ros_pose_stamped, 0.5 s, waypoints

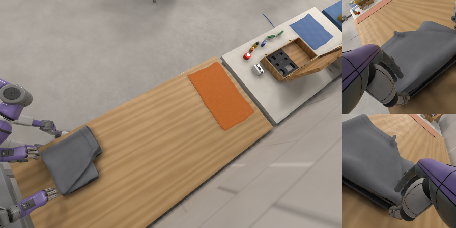R 478 -341 922, 2 2 -100, 80 60 3, 30, tips 15 24 124, 21 70 125, 4 69 126, -12 70 121. L 359 -176 941, 6 -11 -99, -92 -39 -2, 31, tips 15 -24 124, 21 -69 125, 4 -69 125, -12 -70 122. Base. Camera 976 -182 1868, 10 32 -94, 99 5 12
right_pose: {position: {x: 0.4782, y: -0.3413, z: 0.9217}, orientation: {x: 0.445, y: 0.895, z: 0.013, w: 0.006}}
right_gripper: {position: 0.0303}
right_thumb: {thumb_x: 0.0149, thumb_y: 0.0242, thumb_z: 0.1243}
right_index: {index_x: 0.0212, index_y: 0.0698, index_z: 0.1250}
right_middle: {middle_x: 0.0041, middle_y: 0.0694, middle_z: 0.1256}
right_ring: {ring_x: -0.0123, ring_y: 0.0699, ring_z: 0.1213}
left_pose: {position: {x: 0.3590, y: -0.1757, z: 0.9407}, orientation: {x: 0.832, y: -0.551, z: 0.056, w: 0.028}}
left_gripper: {position: 0.0306}
left_thumb: {thumb_x: 0.0153, thumb_y: -0.0239, thumb_z: 0.1244}
left_index: {index_x: 0.0209, index_y: -0.0694, index_z: 0.1254}
left_middle: {middle_x: 0.0041, middle_y: -0.0695, middle_z: 0.1251}
left_ring: {ring_x: -0.0123, ring_y: -0.0700, ring_z: 0.1217}
base: {forward: 0.0000, left: 0.0000, turn_left: 0.000}

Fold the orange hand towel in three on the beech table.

right_pose: {position: {x: 0.4850, y: -0.3427, z: 0.9474}, orientation: {x: 0.441, y: 0.897, z: 0.018, w: 0.007}}
right_gripper: {position: 0.0307}
right_thumb: {thumb_x: 0.0153, thumb_y: 0.0237, thumb_z: 0.1243}
right_index: {index_x: 0.0212, index_y: 0.0696, index_z: 0.1250}
right_middle: {middle_x: 0.0040, middle_y: 0.0699, middle_z: 0.1258}
right_ring: {ring_x: -0.0122, ring_y: 0.0699, ring_z: 0.1213}
left_pose: {position: {x: 0.3725, y: -0.1427, z: 0.9780}, orientation: {x: 0.803, y: -0.593, z: 0.043, w: 0.029}}
left_gripper: {position: 0.0307}
left_thumb: {thumb_x: 0.0148, thumb_y: -0.0235, thumb_z: 0.1244}
left_index: {index_x: 0.0207, index_y: -0.0699, index_z: 0.1254}
left_middle: {middle_x: 0.0041, middle_y: -0.0693, middle_z: 0.1250}
left_ring: {ring_x: -0.0128, ring_y: -0.0700, ring_z: 0.1220}
base: {forward: 0.0000, left: -0.0002, turn_left: 0.000}
